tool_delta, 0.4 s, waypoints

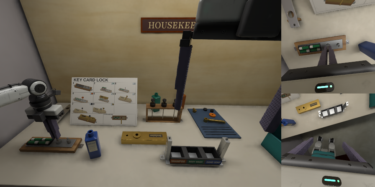R 141 126 178, 0 100 0, 90 0 -43, 128. L -411 445 423, 0 100 0, 100 0 -3, 7. Base. Camera 519, 0 45 89, 100 0 0

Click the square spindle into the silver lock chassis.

L500500517500500500493 B500500500
